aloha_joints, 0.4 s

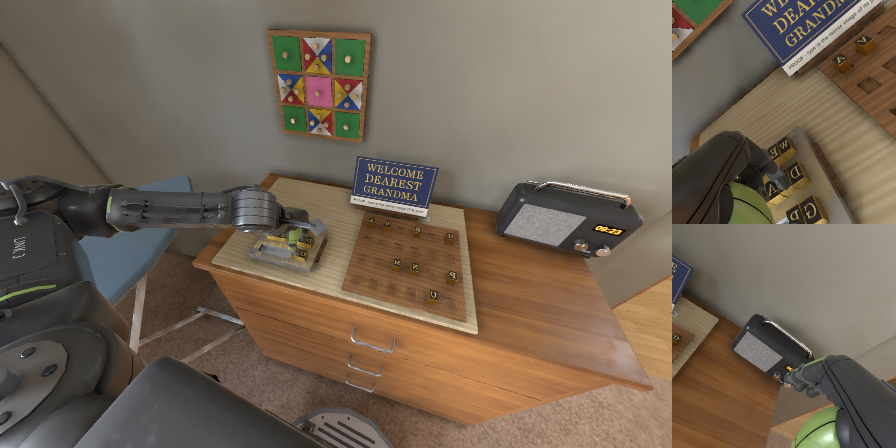R joints 116 67 -76 110 -92 96 -138, 436 -306 353, 0 0 -100, 100 0 0, 96, tips 15 -12 123, 21 106 124, 4 106 125, -13 107 122, -28 104 102. L joints 83 73 -94 133 45 -72 76, 418 272 71, 0 0 -100, -99 -13 0, 18, tips 15 -24 124, 15 -69 125, 6 -44 70, -10 -41 62, -21 -39 56. Torso joints 407. Base. Head 24 45. Camera 96 33 533, 65 28 -71, 40 -92 0
[1.440, 1.267, -1.638, 2.313, 0.784, -1.255, 1.326, 0.19, 0.015, -0.024, 0.124, 0.015, -0.069, 0.125, 0.006, -0.044, 0.070, -0.010, -0.041, 0.062, -0.021, -0.039, 0.056, 2.033, 1.166, -1.320, 1.917, -1.609, 1.673, -2.401, 1.00, 0.015, -0.012, 0.123, 0.021, 0.106, 0.124, 0.004, 0.106, 0.125, -0.013, 0.107, 0.122, -0.028, 0.104, 0.102, 0.407, 0.000, 0.000, 0.000, 0.410, 0.784]

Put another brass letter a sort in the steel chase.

[1.483, 1.012, -1.635, 2.140, 0.823, -1.320, 1.377, 0.18, 0.015, -0.024, 0.124, 0.015, -0.069, 0.125, 0.006, -0.043, 0.074, -0.010, -0.041, 0.065, -0.021, -0.039, 0.059, 2.031, 1.168, -1.320, 1.919, -1.610, 1.671, -2.400, 1.00, 0.015, -0.012, 0.123, 0.021, 0.106, 0.124, 0.004, 0.106, 0.125, -0.013, 0.107, 0.122, -0.028, 0.104, 0.102, 0.407, 0.000, 0.000, 0.000, 0.409, 0.784]
